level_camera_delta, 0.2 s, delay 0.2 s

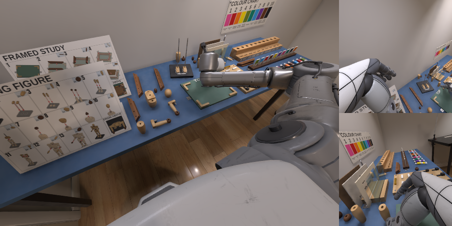R 244 425 683, -14 70 70, 98 0 20, 28, tips 14 20 134, 16 81 135, 7 47 80, -11 44 71. L -301 -104 377, 50 86 6, 12 0 -99, 104, tips 9 10 133, 25 -112 135, 7 -113 135, -11 -113 131. Base. Head -27 52. Camera 508, 0 79 61, 100 0 0

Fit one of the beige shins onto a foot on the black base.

R498520520500500500492t500508499i500493499m500500499r500500499 L500500501 B500500500
